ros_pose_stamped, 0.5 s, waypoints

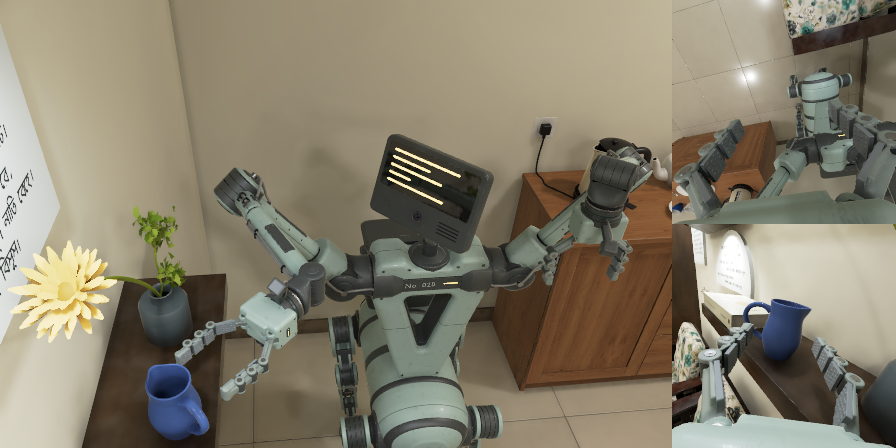R 576 -472 1318, 72 -69 0, -69 -72 0, 88. L 356 215 1244, 0 0 -100, 0 -100 0, 116. Camera 1180 -340 2049, -79 8 -61, 10 100 0
right_pose: {position: {x: 0.5756, y: -0.4717, z: 1.3177}, orientation: {x: 0.654, y: -0.264, z: 0.657, w: 0.265}}
right_gripper: {position: 0.0877}
left_pose: {position: {x: 0.3557, y: 0.2150, z: 1.2441}, orientation: {x: -1.000, y: 0.000, z: 0.001, w: 0.002}}
left_gripper: {position: 0.1160}

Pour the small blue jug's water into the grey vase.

right_pose: {position: {x: 0.5954, y: -0.4908, z: 1.3180}, orientation: {x: 0.654, y: -0.264, z: 0.657, w: 0.266}}
left_pose: {position: {x: 0.3556, y: 0.2152, z: 1.2439}, orientation: {x: -1.000, y: 0.000, z: 0.001, w: 0.001}}
